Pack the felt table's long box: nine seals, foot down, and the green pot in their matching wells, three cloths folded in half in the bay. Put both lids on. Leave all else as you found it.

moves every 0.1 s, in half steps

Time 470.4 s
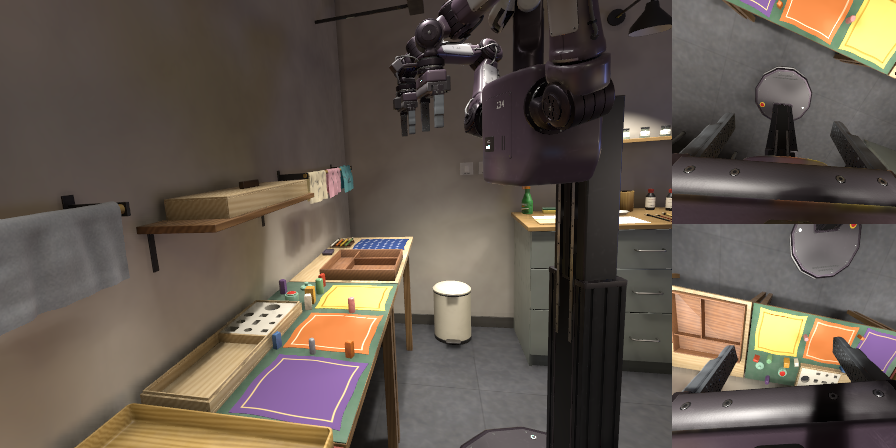C510 R564483588500600500503500400110e638419606 L562484499500600500497500600110e602408429

R502498498 L502500498
hold
R500500500500496502500
R498504502500490502500
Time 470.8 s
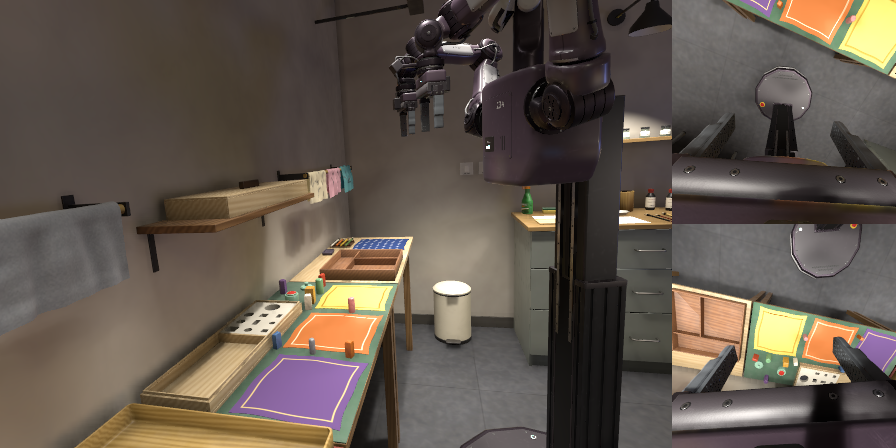C510 R563483588499600500505500400110e638420606 L562485499500600500497500600110e602408429

R493508505500486502500 L504498496
R489514509500480504500
R483518512499472506500
R480520514499466506500
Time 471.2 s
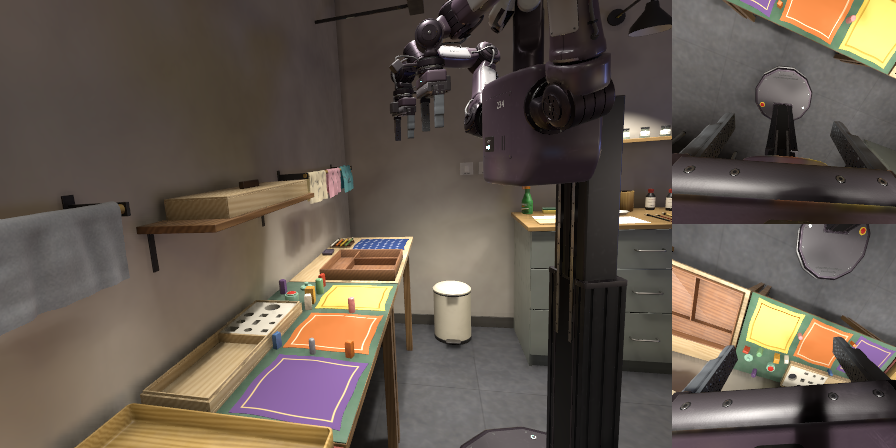C510 R560487591497600499523500403110e637421608 L562484499500600500497500600110e602408429

R476524516499462508500
R472530517501458510500
R470534517501454512500
R466538517503450512500e485526531
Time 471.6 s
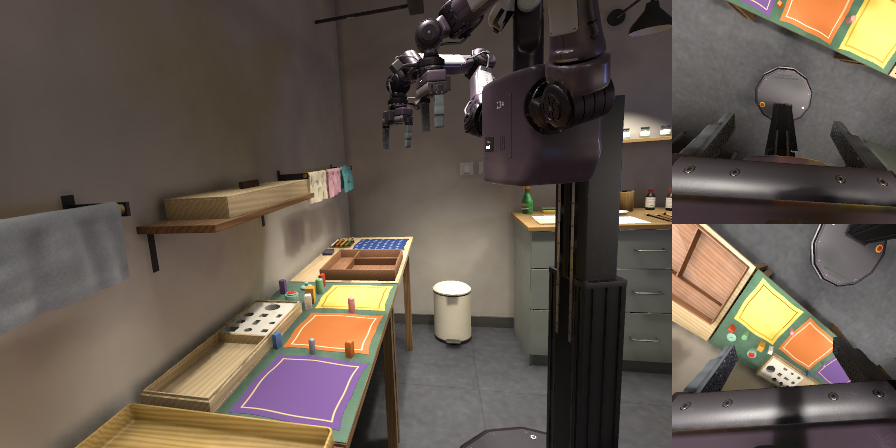C510 R553494595490599496553502416110e635425613 L562484499500600500497500600110e602408429

R462542516502446514500e482530532
R460548514502442516500e484532533
R459550512504440519500e484534533
R457554509508438521500e482536532
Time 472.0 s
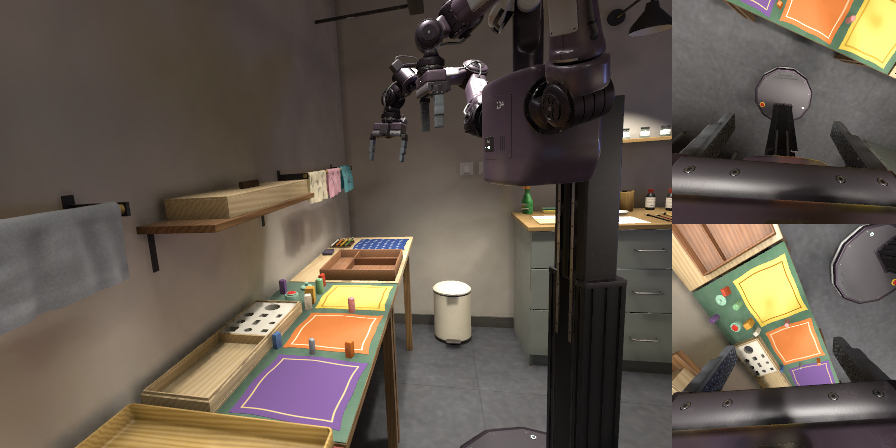C510 R543505599481598492584512447110e631432620 L562484499500600500497500600110e602408428

R455556505510438523500e483538530
R456560499509438525500e483540528
R456562495511436525500e481544530
R456562493515438526500e479548530
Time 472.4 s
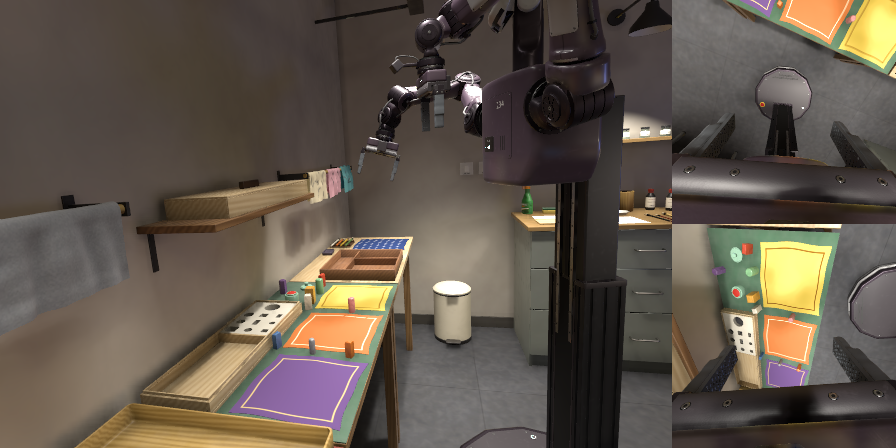C510 R533519599468594487595531494110e628441627 L562484499500600500497500600110e602408428

R457564489517440528500e479550528
R460564484519442528500e481550526
R464564480521444528500e480550522
R468564479521448528500e482552520
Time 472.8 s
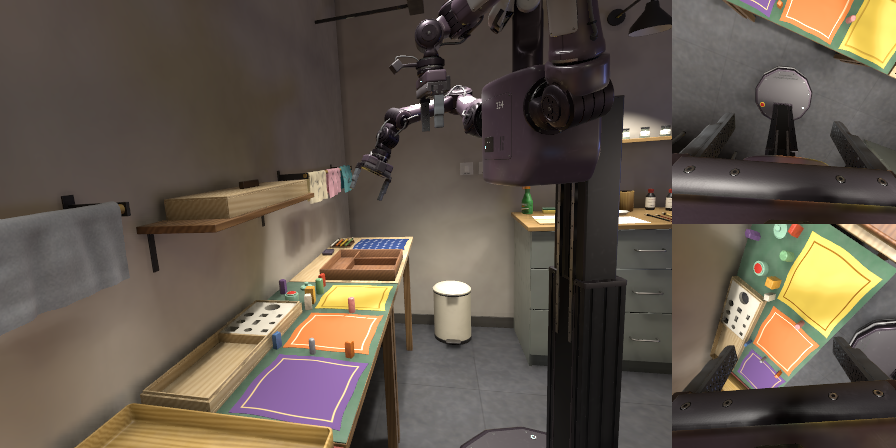C510 R523533596456588484579547538110e623451632 L562484499500600500497500600110e603408428

R472562477523450529500e482556518
R475562473527454527500e476556516
R479562472529458525500e476558514
R485560470530460523500e479554510
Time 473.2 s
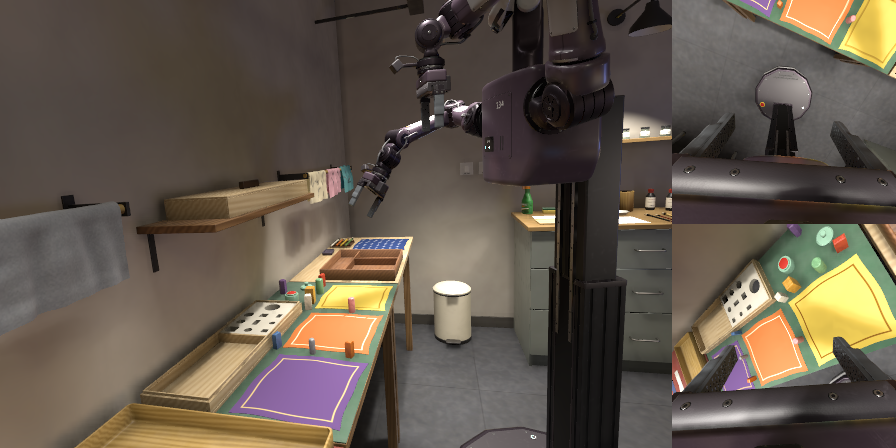C510 R518547591445582484551548571110e619463636 L562484499500600500497500600110e602408428

R489556471530464521500e483556508
R495556471530468517500
R497552470531470515500
R505552470529474513500
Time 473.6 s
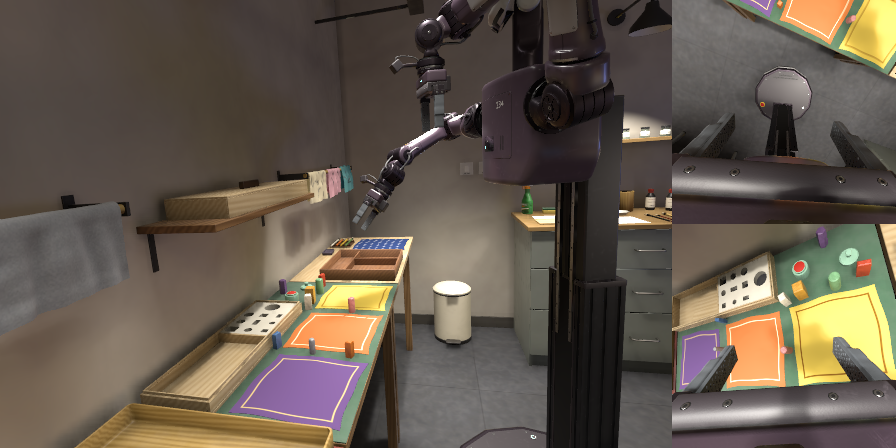C510 R516560585439578487525535590110e615475637 L562484499500600500497500600110e602408428

R507546473527476511500
R509542473527478507500
R511538475525482507500
R514534477524484505500
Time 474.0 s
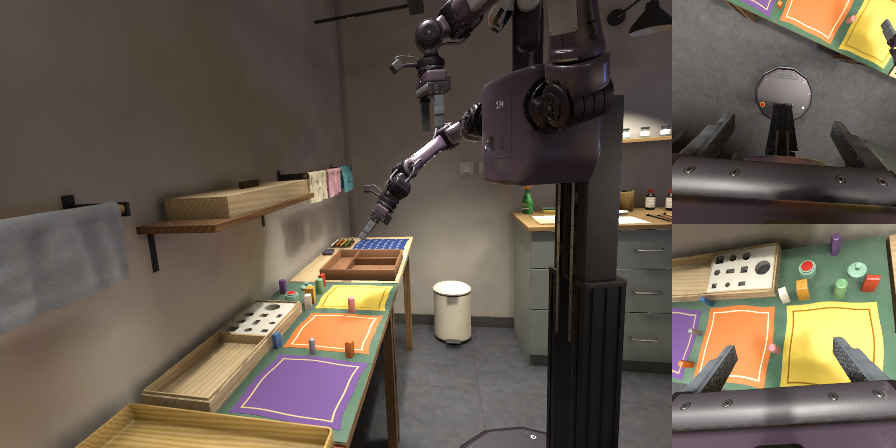C510 R518570579436576493509517598110e612484636 L562484499500600500497500600110e602408428

R514530477522484502500
R514524479518488502500e488528495
R514520485514490501500e490516497
R509514487512492501500
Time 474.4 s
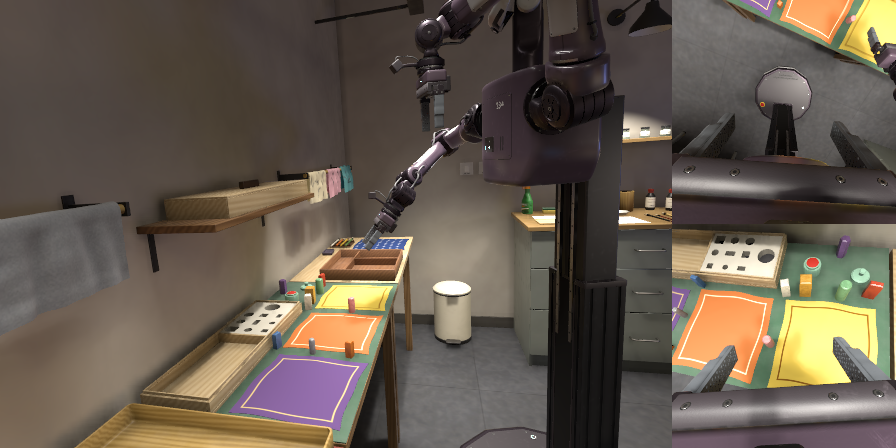C510 R520575576436576497500504600110e610490635 L562484499500600500497500600110e602408428

R509512489510494499500
R507506493
R504502496502498500500
hold
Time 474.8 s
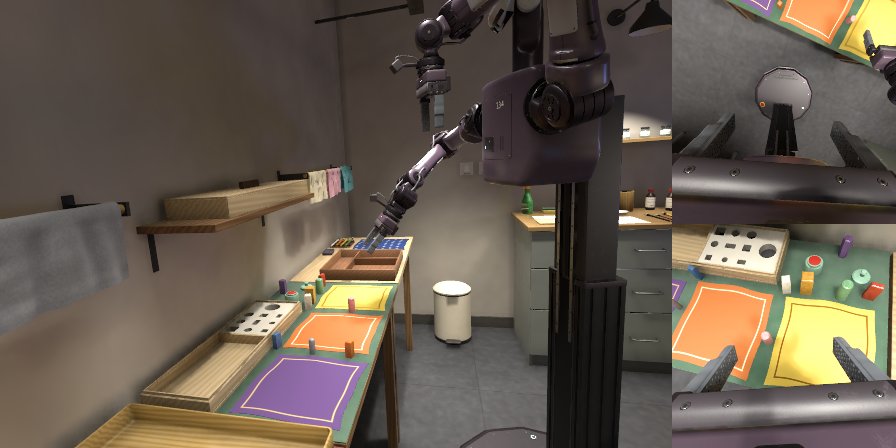C510 R521577575436577498497500600110e609492635 L562484499500600500497500600110e602408428

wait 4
R504496496
hold
hold
hold
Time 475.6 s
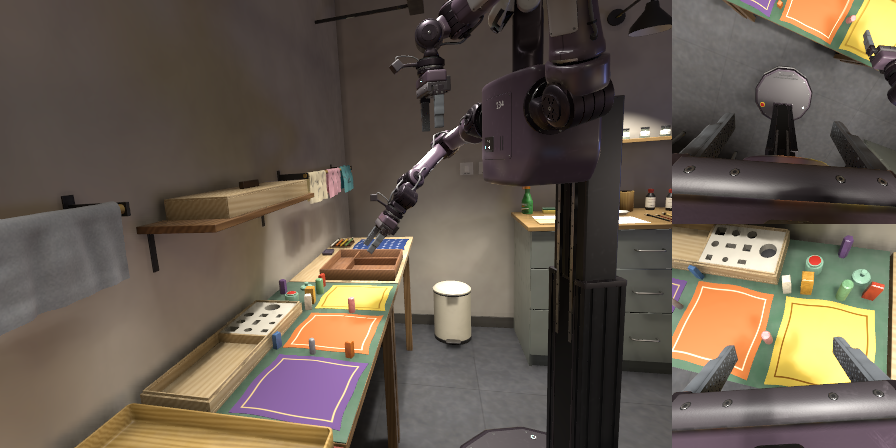C510 R521576575436577498497500600110e609492635 L562484499500600500497500600110e602408428

R502504498 L502504498
R502516498e498520500 L502516498e498516502
R502532498e498536500 L502534496e498534502
R502544498e498546500 L502546496e496544502
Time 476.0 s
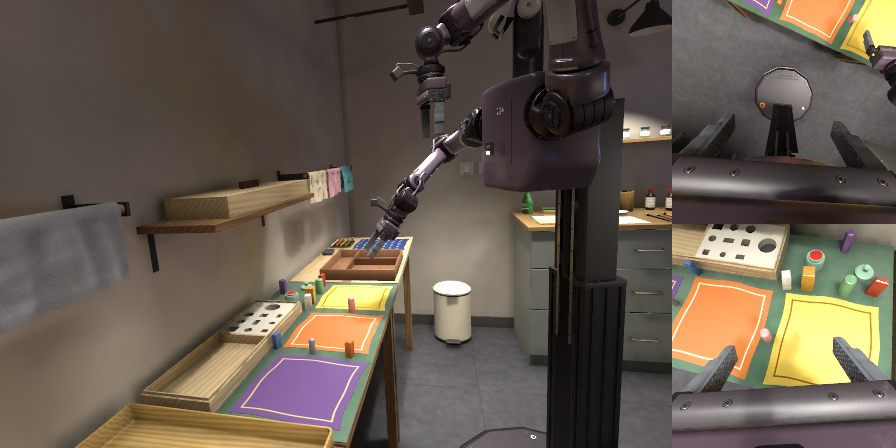C510 R521582574436577498497500600110e609496635 L562490499500600500497500600110e602412428

R502548498e498548498 L502548498e494544501
R500546498e498548498 L502546498e496542502
R502534498e498540500 L502536498e500540502
R502518498e500530502 L504520498e506532505
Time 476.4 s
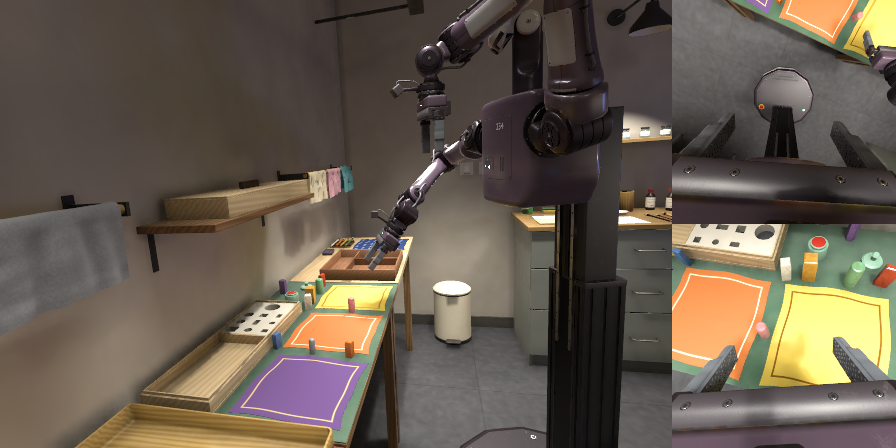C510 R521591574436577498497500600110e609506635 L562499499500600500497500600110e602421428

R502504498
hold
L502500496
hold
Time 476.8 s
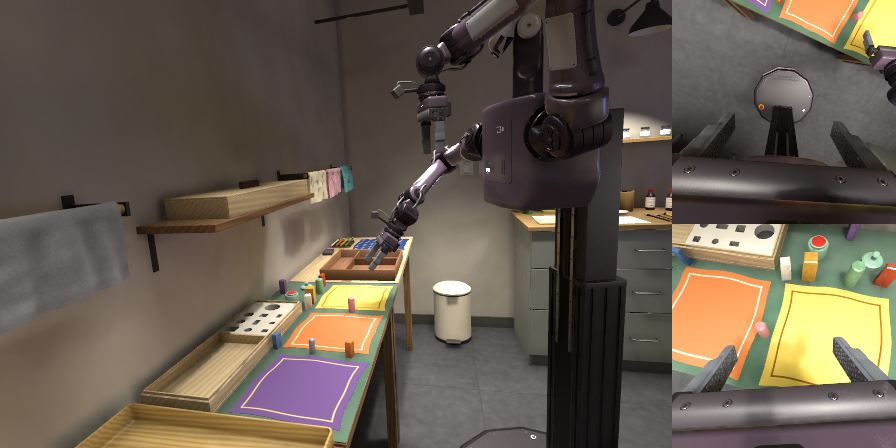C510 R521591574436577498497500600110e609507635 L562499499500600500497500600110e602423429

hold
B502501498
B509504494
B518508488
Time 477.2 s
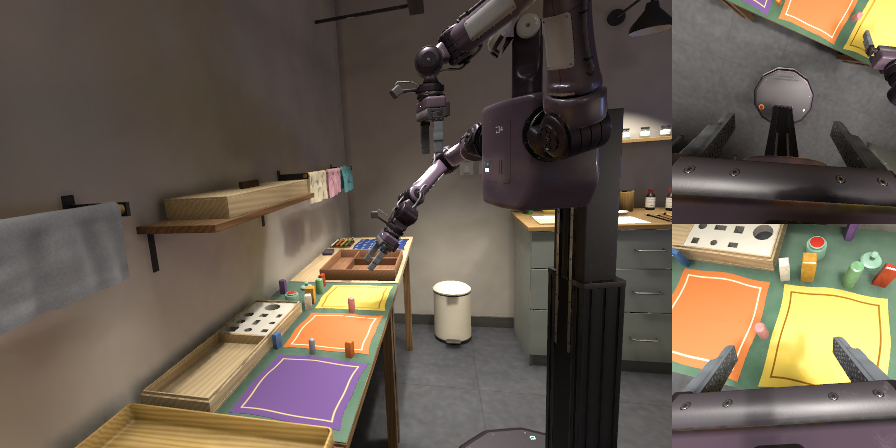C510 R520591575436576499498500600110e609507634 L560499499500600500499500600110e600423428

B527513481
B535516475
B542519470
B547521467
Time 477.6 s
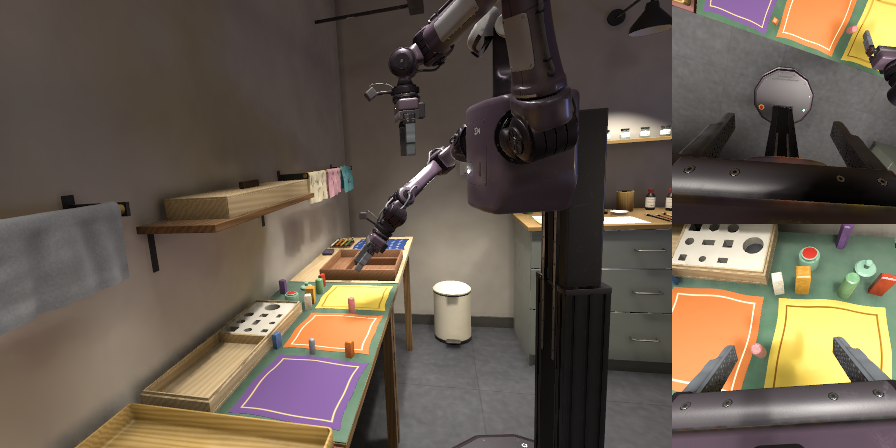C510 R509591576436577504507500600110e603508629 L543499497500600500507500600110e580423424

B550522464
B551523463
B551523463
B550522465
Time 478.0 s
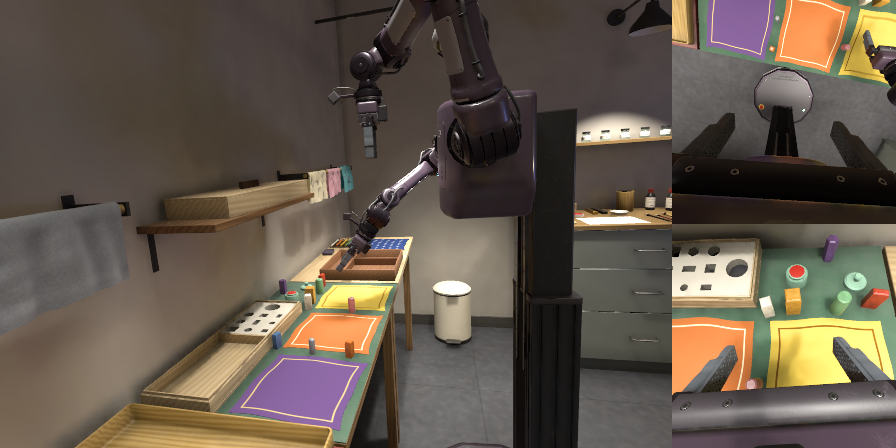C510 R496591580437577511518500598110e595507622 L520499498500600500518500598110e549423421

B546520468
B540518471
B533515476
B525511482
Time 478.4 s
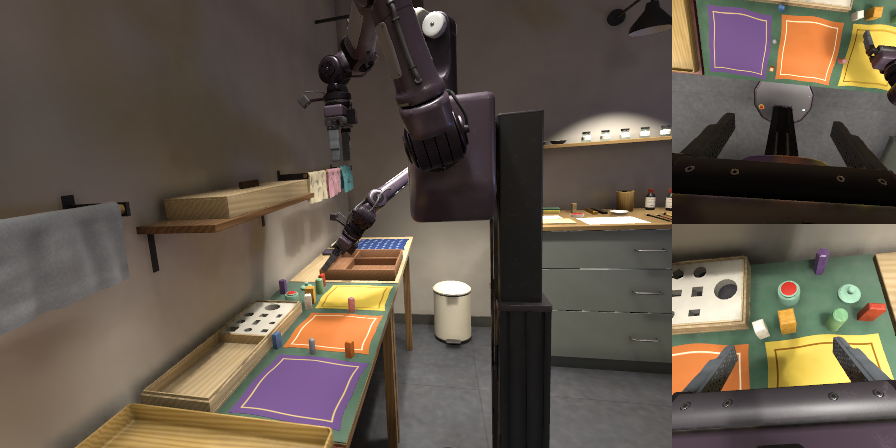C510 R485591584438577517526500597110e588507617 L502500500500600500526500597110e524423421

B516507489
B506503495
hold
hold
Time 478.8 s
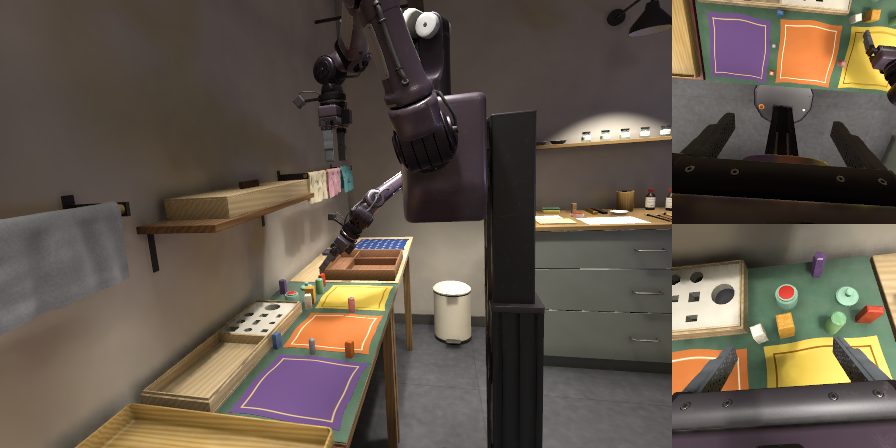C510 R485591585438577517527500596110e586507617 L501499501500600500527500596110e518423421

hold
hold
hold
hold
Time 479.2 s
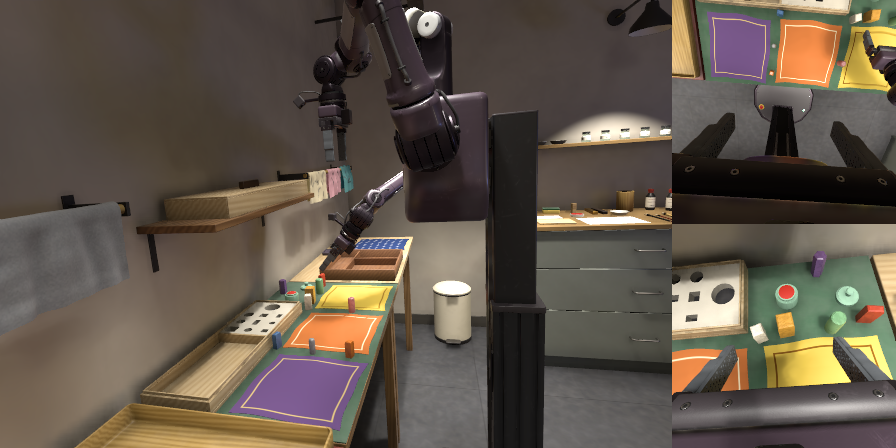C510 R484591585438577517527500596110e586507616 L500500501500600500527500596110e518423422

hold
hold
hold
R494504499500498500460
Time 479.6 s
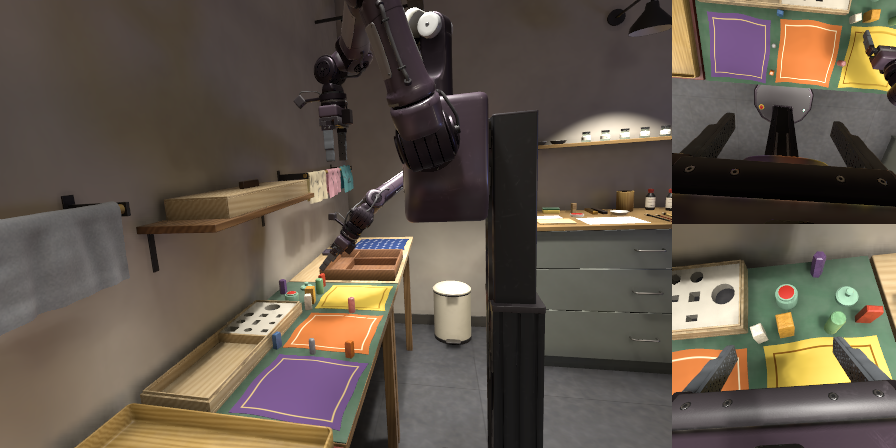C510 R484591585438577517527500596110e586507617 L501499501500600500527500596110e518423422

R484510502500498500460
R473518507500496500460
R465526508500492500500
R457532511500490500460
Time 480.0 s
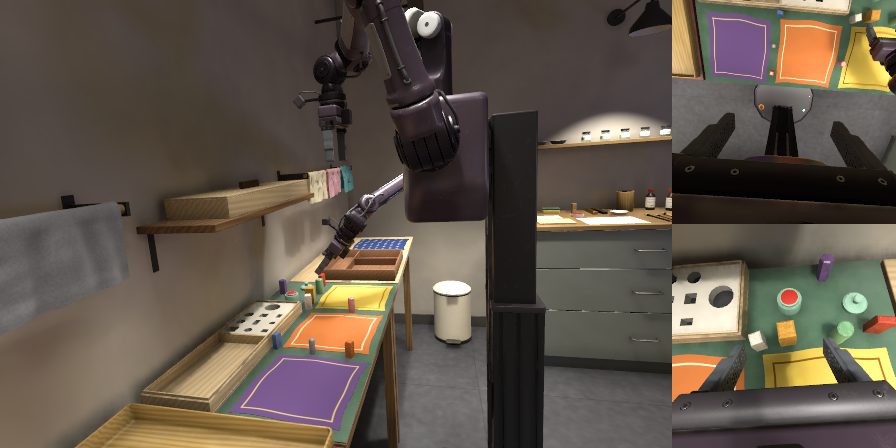C510 R477597587438577514523500597080e584512616 L500499501500600500527500596110e518423422

R450536513500490500462
R455534511502492502500
R461528508502492502500
R473520505500494500500
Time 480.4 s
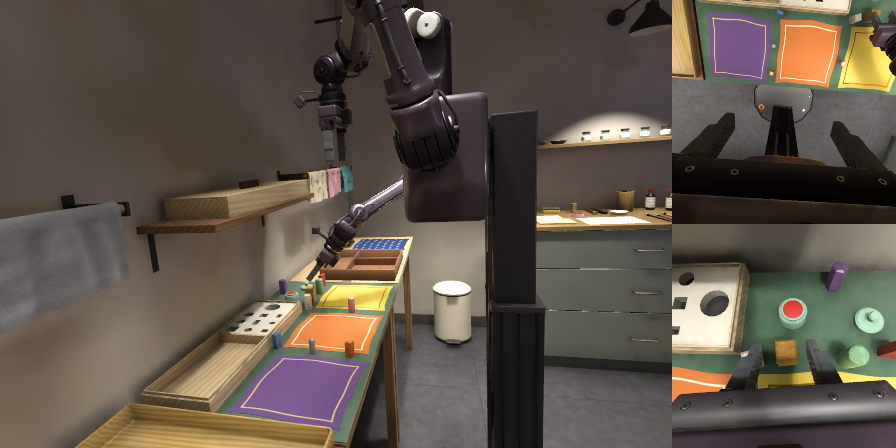C510 R467604590436576510516500599050e578521613 L500499501500600500527500596110e518423422

R484510502500496500500
R492504501
hold
hold
hold
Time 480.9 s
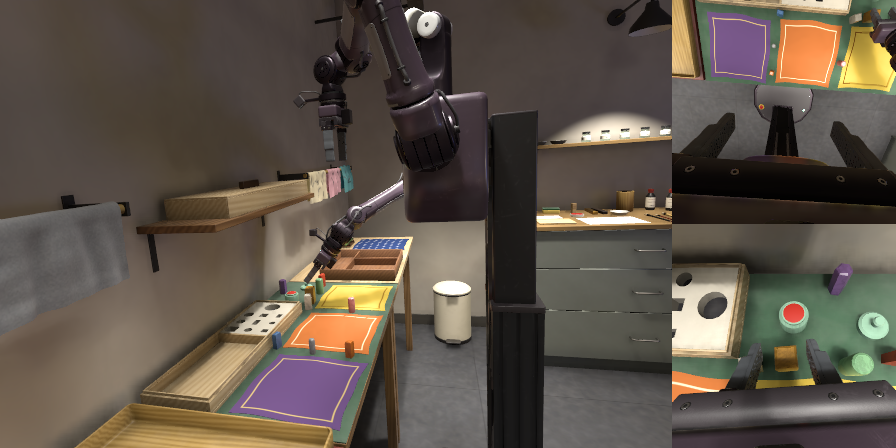C510 R466605590436576510515500599050e576523613 L501499501500600500527500596110e518423421

R502510498500500500493
R500522498
R500534498
R498538500
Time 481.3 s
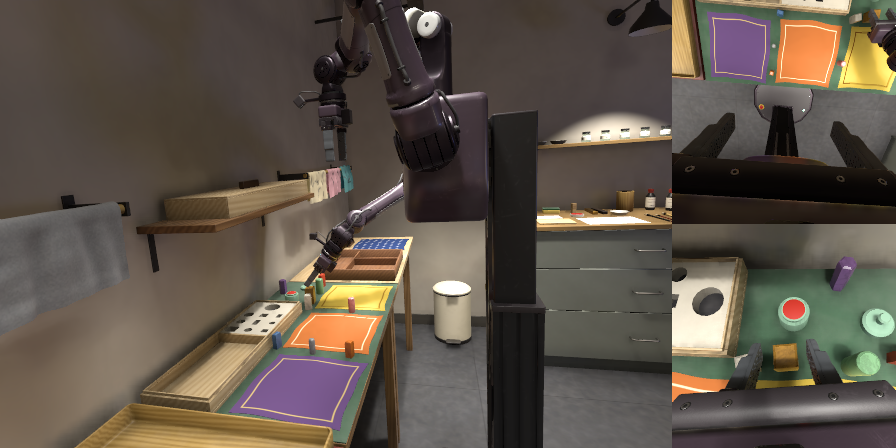C510 R466610590436577509515500599049e575525612 L501499501500600500527500596110e518423422

R498532500
R500524498
R502520498
R502516498
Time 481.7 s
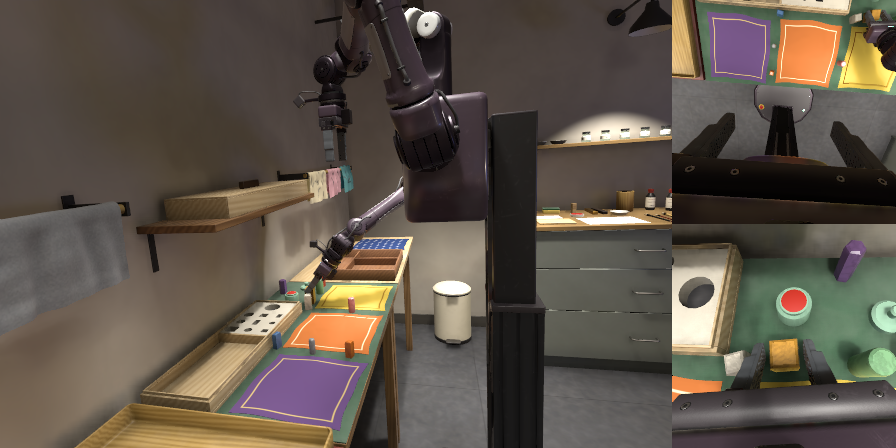C510 R465616591436577510515500599043e574528610 L501499501500600500527500596110e518423422

R500508498
hold
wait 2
R502498498500500500460
R502498498500500500460
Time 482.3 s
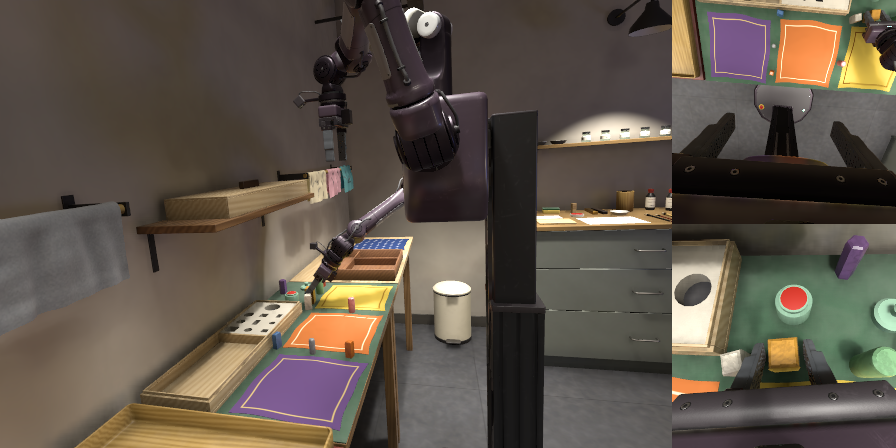C510 R465618591436577509515500599043e574529609 L501499501500600500527500596110e518423422

R502498498500500500460
hold
R500498498500500500468
hold
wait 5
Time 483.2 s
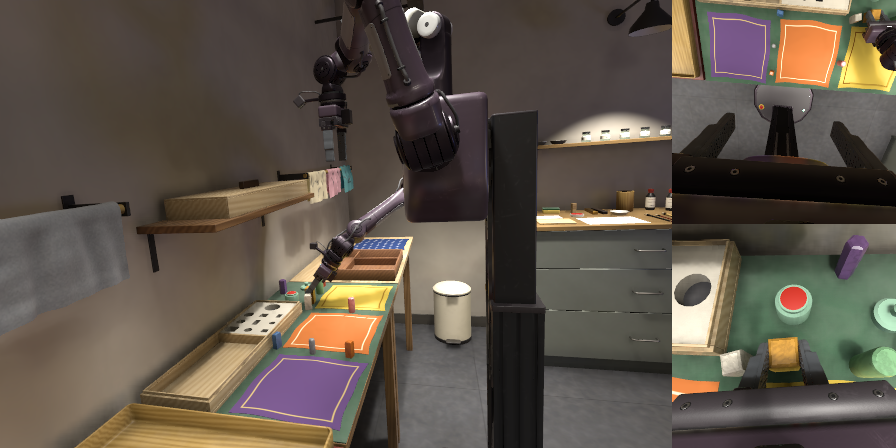C510 R465618591436577509515500599032e574529609 L501499501500600500527500596110e518423422

R502486496
R502470496
R500450500
R498434496
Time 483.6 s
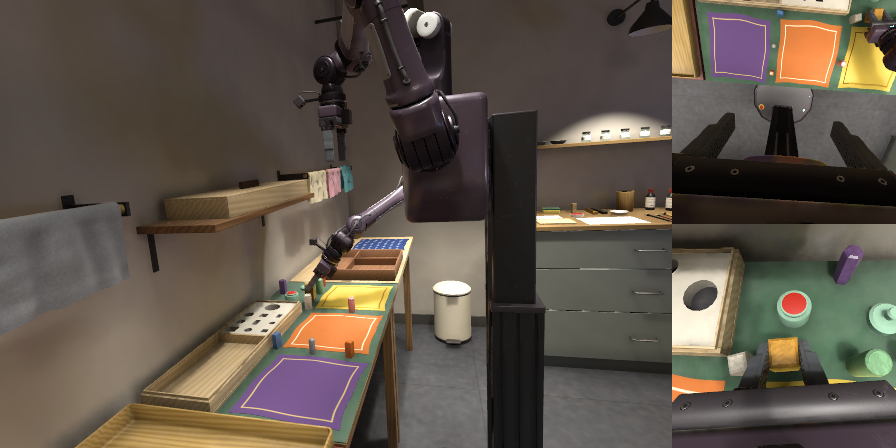C510 R465612591437577509515500599032e575526611 L500499501500600500527500596110e518423422

R492426481502502500500
R484430464
R472458439500504500500
R462486422
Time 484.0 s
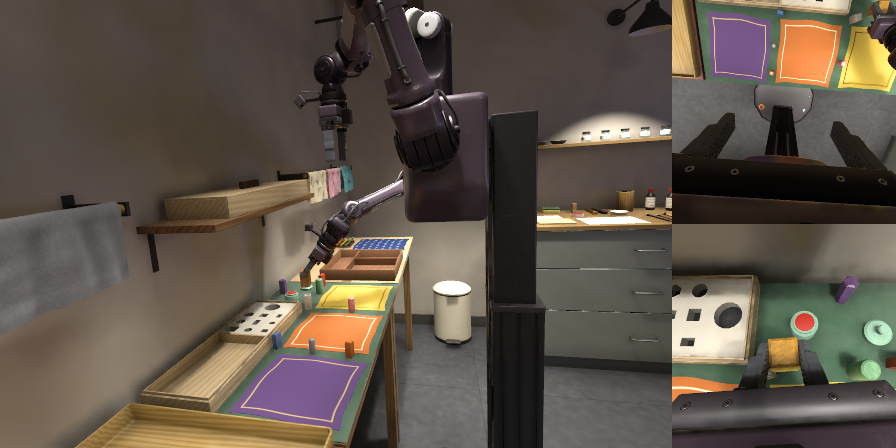C510 R461599583437577511517500599032e572525611 L501499501500600500527500596110e518423421

R461500413500504500500
R461500413500506500500
R461500411500506500500
R461500411500506500500
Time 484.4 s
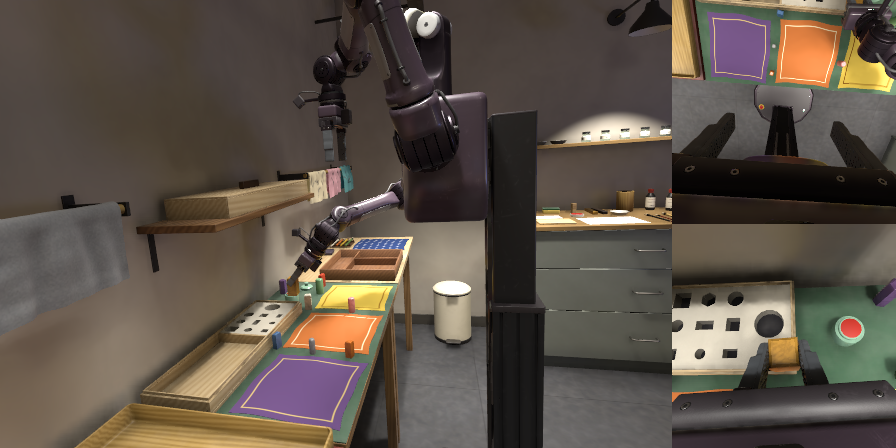C510 R452600565438577513521500598032e560537603 L500499501500600500527500596110e518423422

R461500411500504502500
R461500413500504502500
R461500413500506500500
R463500416500506500500
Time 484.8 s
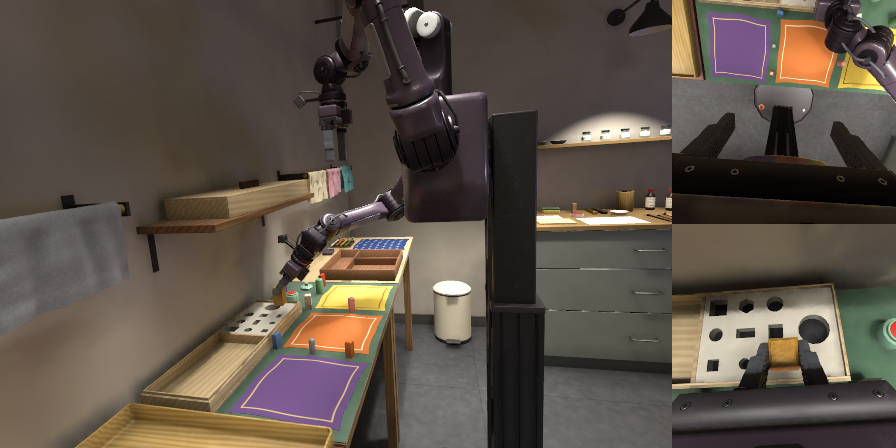C510 R443601546438577516525500597032e547544591 L501499501500600500527500596110e518423422

R466498424
R473498435500502500500
R481498452500504500500
R489498469
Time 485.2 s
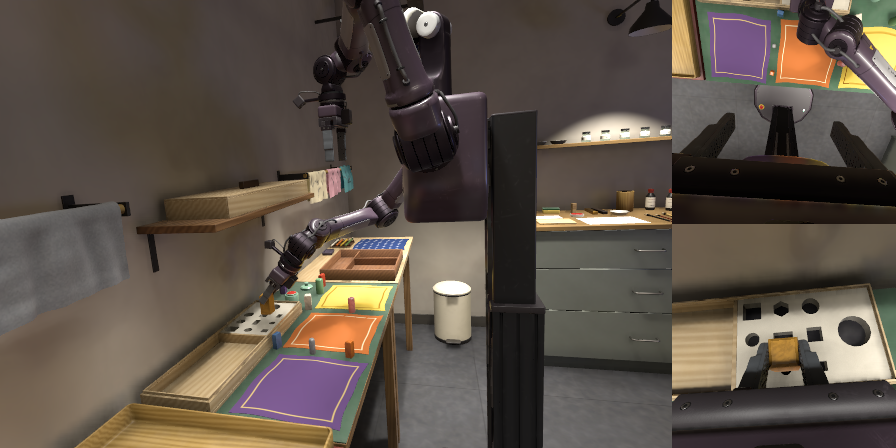C510 R437601532439577518528500596032e537546581 L500499501500600500527500596110e518423422

R496498485
hold
hold
hold
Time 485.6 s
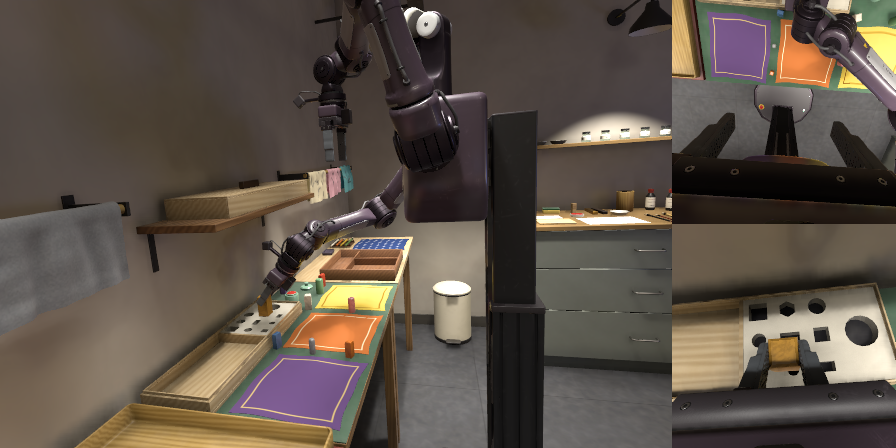C510 R436601530439577518528500596032e536546579 L500499501500600500527500596110e518423422

hold
hold
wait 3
R492498499
R476498495
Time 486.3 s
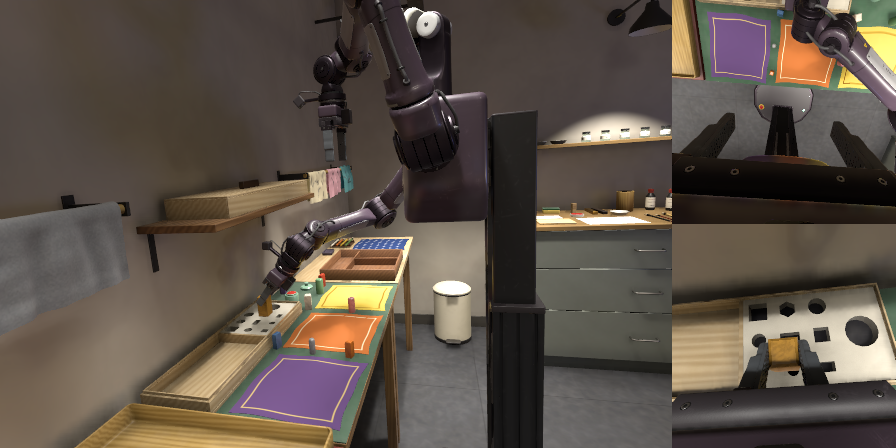C510 R435601530439577518528500596032e535546579 L501499501500600500527500596110e518423422

R457498491
R443498488500498502500
R429498484
R421500484
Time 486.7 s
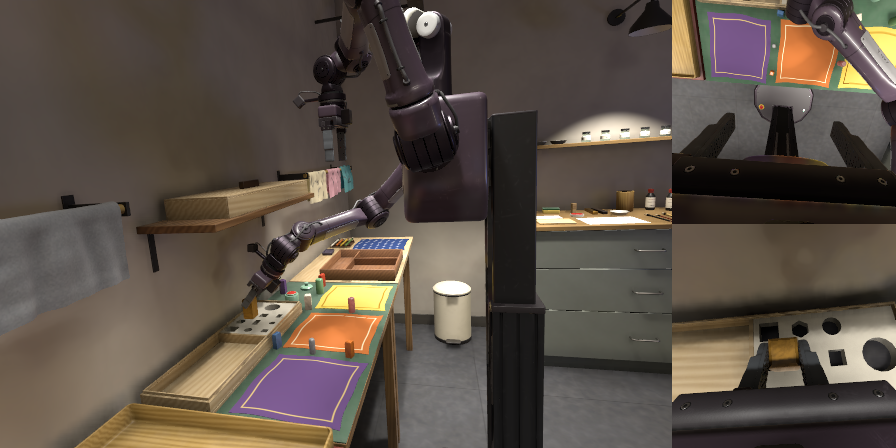C510 R422602528438577517527500596032e527544572 L500499501500600500527500596110e518423422

R429502484
R447508488500498500500
R473514493
R492518499
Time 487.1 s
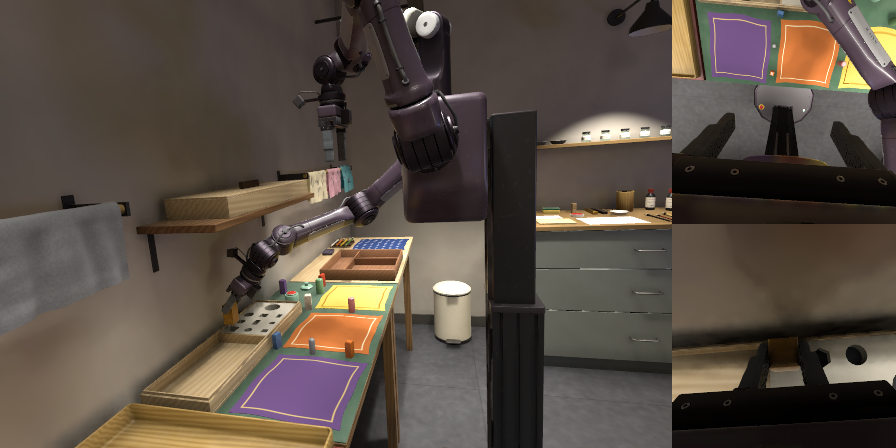C510 R410604525439577517527500596032e519540562 L500499501500600500527500596110e518423422

R500518500
R502516500
R504508500
hold
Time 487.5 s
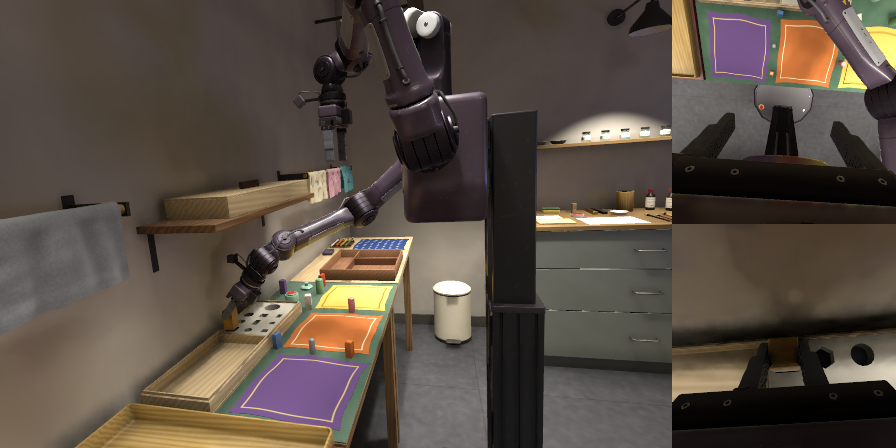C510 R410608525438577517526500596032e518540560 L500499501500600500527500596110e518423421

hold
hold
R502502500
R502506502502500502500
R502510500
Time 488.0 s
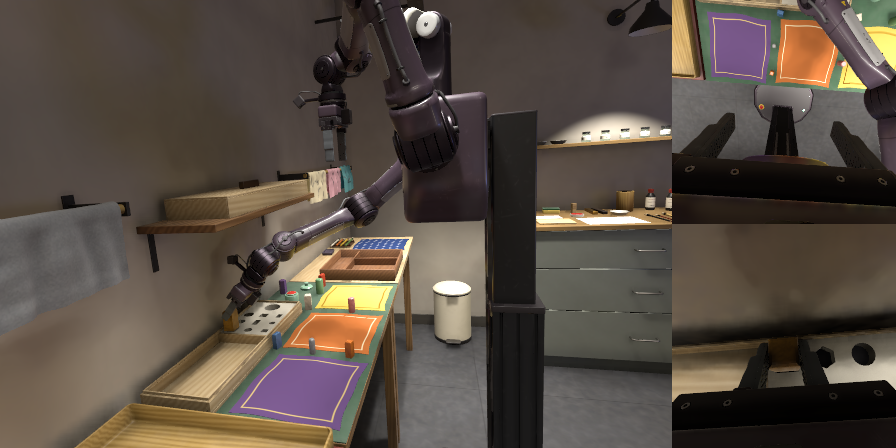C510 R410609525438576517526500596032e518540560 L500499501500600500527500596110e518423421

R502510500
R502510500
R502510500
R504510500
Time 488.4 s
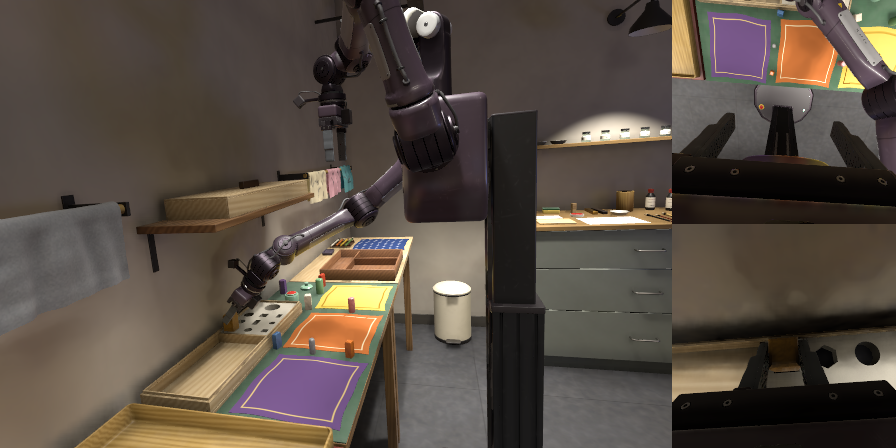C510 R410612525438576517526500596032e518540558 L500499501500600500527500596110e518423421

R502508500
R502504500
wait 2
R502498500500500500510
hold
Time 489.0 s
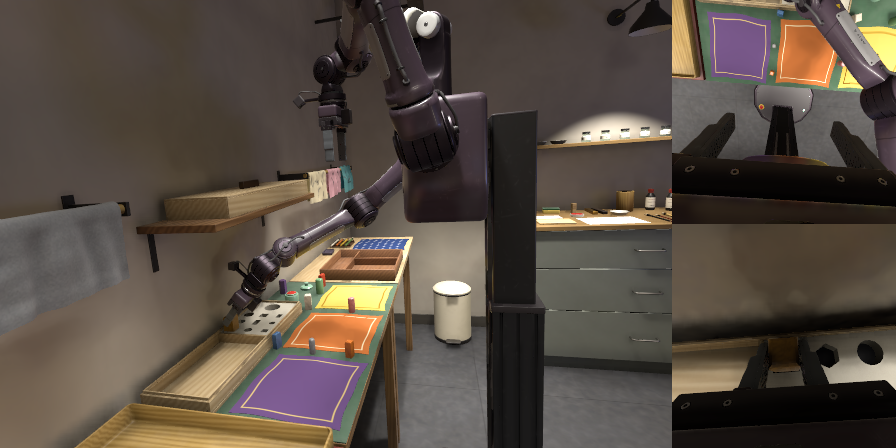C510 R410613525438576517526500596032e518540558 L500499501500600500527500596110e518423422

hold
hold
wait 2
R504498500
hold
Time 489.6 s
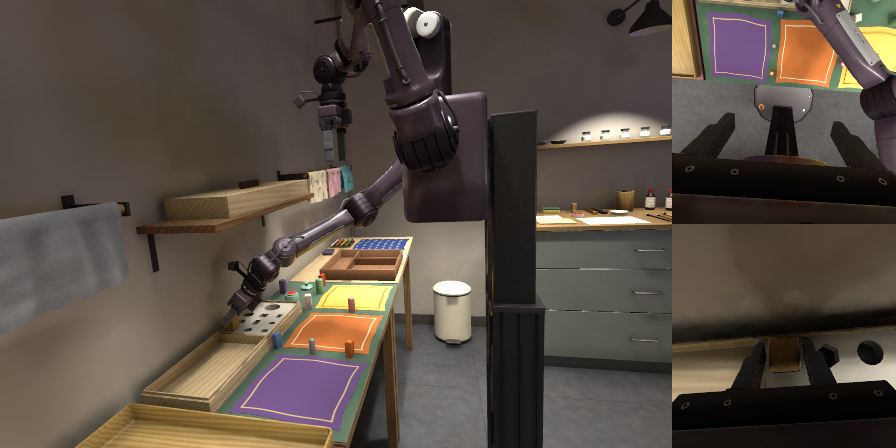C510 R410613525438576517526500596042e518540558 L500499501500600500527500596110e518423422

hold
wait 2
R504486500
R504472500
R506454501e506502515
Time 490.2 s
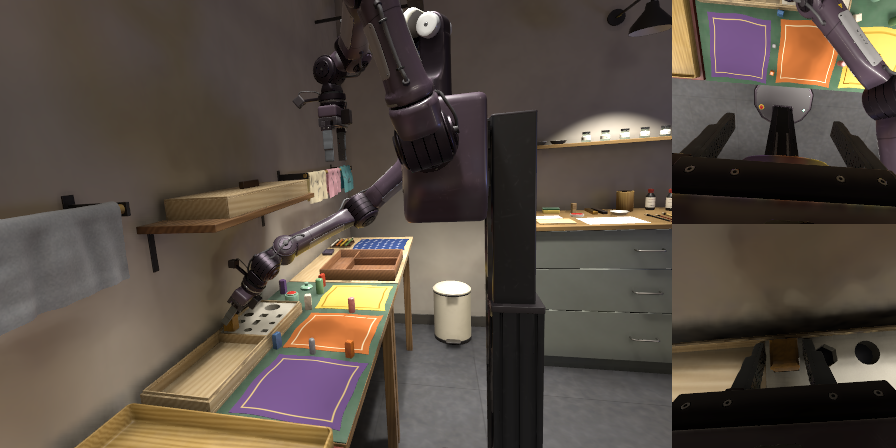C510 R410611525438576517526500596042e518540559 L500499501500600500527500596110e518423421

R511444507
R522456537500496500500
R531478566500494500500
R537494584500492500500
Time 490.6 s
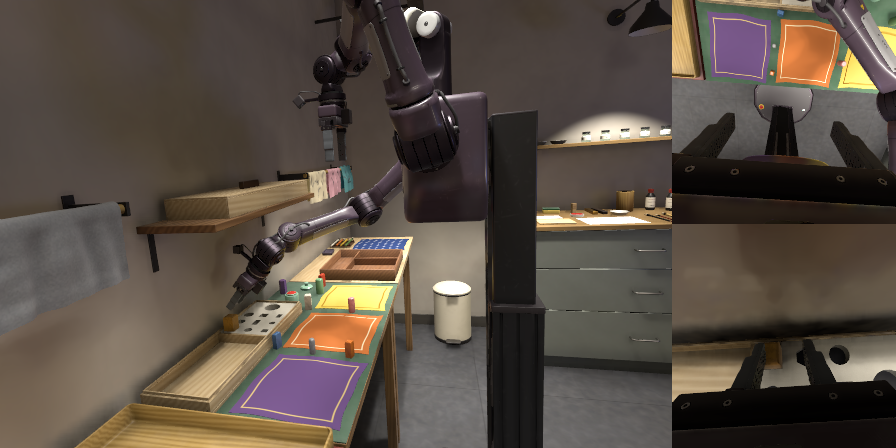C510 R414602533437576516524500597042e524542570 L500499500500600500527500596110e518423421

R539498587500492500500
R539500587500492500500
R538500582500492500500
R538500582500492498500
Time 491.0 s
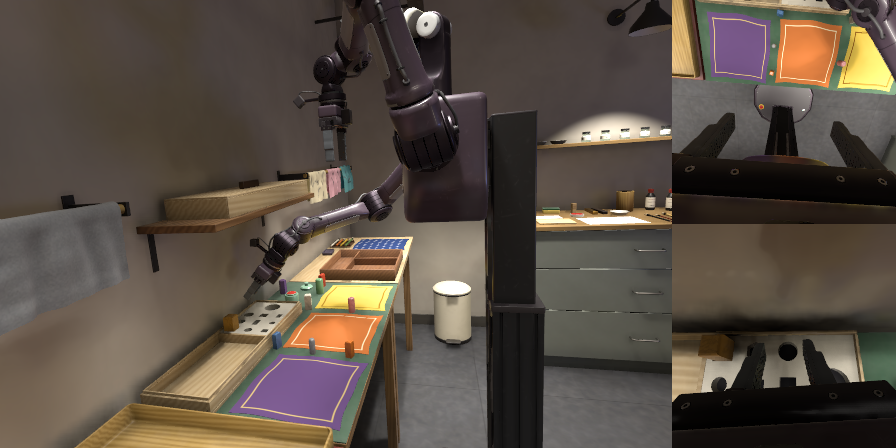C510 R422602552436576512518500598042e534541586 L501499501500600500527500596110e518423421

R538500582500492500500
R535500584500492500500e549488547
R535502584500490500500
R529502586500490500500
